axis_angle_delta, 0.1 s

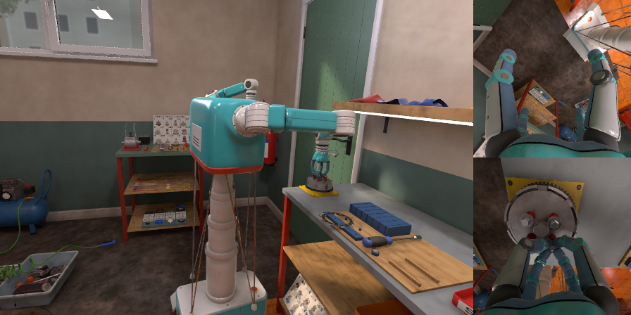R 480 -114 95, 0 0 -100, -76 -65 0, 7, tips 0 -9 122, 11 0 122, 0 11 122, -11 0 122. L 299 363 330, 0 0 -100, 0 -100 0, 126, tips 0 73 123, 73 0 123, 0 -73 123, -73 0 123. Base. Camera -366 -1096 482, 36 90 -24, 93 -36 3

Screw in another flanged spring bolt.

right position: 0.0 0.1 -0.1; rotation: 0.00 0.00 -1.00 25.0; gripper: 0.0; thumb: 0.0 0.7 -0.4; index: -1.1 0.0 -0.6; middle: 0.0 -1.3 -0.6; ring: 1.3 0.0 -0.7
left position: 0.0 0.0 0.0
base: 0.0 0.0 0.0
